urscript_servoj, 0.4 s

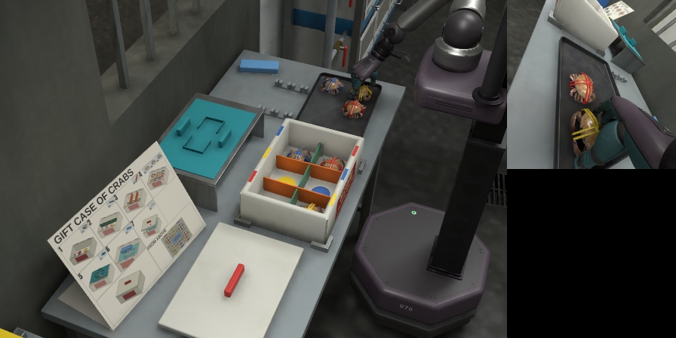R joints 88 81 44 115 -51 15 -77, 359 -134 21, 9 -6 -99, 55 83 0, 58, tips 15 -3 125, 15 97 126, 6 43 71, -10 40 63, -21 39 57. Torso joints 825. Base. Camera -12 1779 1429, 28 -67 -69, -92 -39 0
servoj([1.5328, 1.4132, 0.7754, 2.0123, -0.8877, 0.2621, -1.3397])
rq_move(101)
set_thumb([0.015, -0.003, 0.125])
set_index([0.015, 0.097, 0.126])
set_middle([0.006, 0.043, 0.071])
set_ring([-0.010, 0.040, 0.063])
set_little([-0.021, 0.039, 0.057])
set_torso([0.825])
set_base([0.000, 0.000, 0.0000])

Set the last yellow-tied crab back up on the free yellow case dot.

servoj([1.4804, 1.2106, 0.8370, 2.1661, -0.8221, 0.2020, -1.2067])
rq_move(141)
set_thumb([0.015, 0.003, 0.126])
set_index([0.015, 0.090, 0.128])
set_middle([0.006, 0.043, 0.066])
set_ring([-0.010, 0.040, 0.059])
set_little([-0.021, 0.039, 0.055])
set_base([0.000, 0.000, -0.0001])
